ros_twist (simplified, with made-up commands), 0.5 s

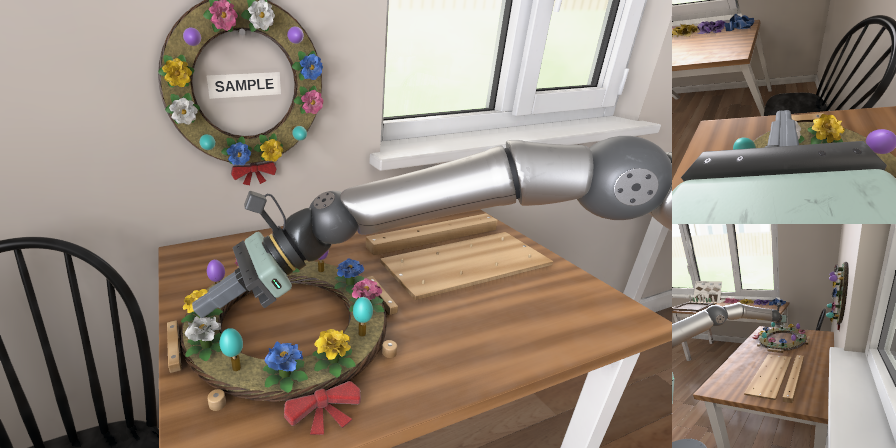R 867 320 92, 58 67 -46, 76 -65 0, 0. Base. Camera 483 645 454, 42 -79 -45, -88 -47 0

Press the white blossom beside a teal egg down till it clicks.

twist: {linear: {x: -0.081, y: -0.065, z: 0.075}, angular: {x: -0.27, y: 0.23, z: 0.00}}
gripper: {position: 0.080}
cmd_vel: {linear: {x: 0.000, y: 0.000}, angular: {z: 0.000}}
